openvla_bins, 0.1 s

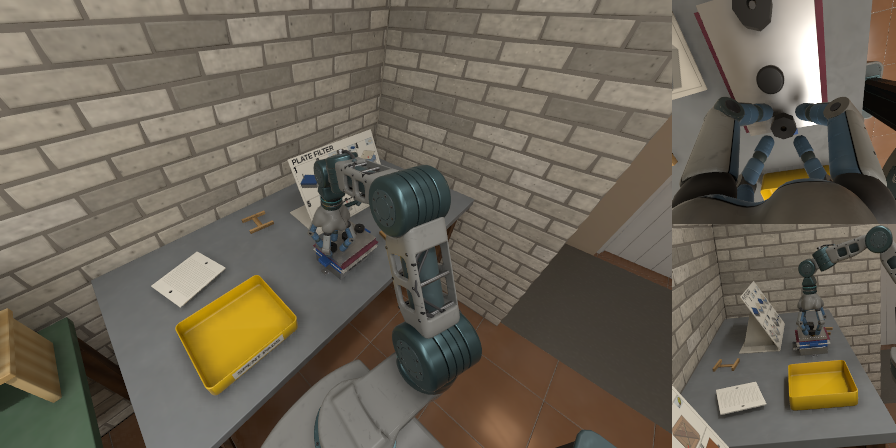R -13 65 826, 0 75 66, -22 64 -73, 47, tips 0 -33 157, 34 0 158, 0 33 157, -34 0 158. Base. Camera 704, 0 -75 -66

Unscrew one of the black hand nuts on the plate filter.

128 128 128 128 163 159 75 128 128 128 128 128 128 128 128 128 128 128 128 128 128 128
